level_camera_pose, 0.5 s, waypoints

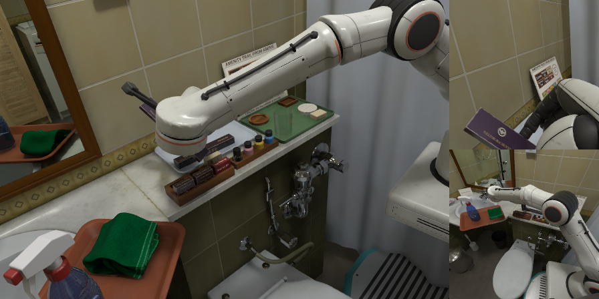R -175 411 751, -52 68 52, 55 -19 81, 19, tips 21 39 176, 21 94 178, 9 64 89, -14 61 80, -32 60 72. Base. Camera 577, -6 55 83, 99 12 0
R456603438448568552555481581019t500500500i500500500m500500500r500500500l500500500 B500500500

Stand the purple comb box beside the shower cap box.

R453603432442544568576499565004t501516496i502485496m500500501l501499501
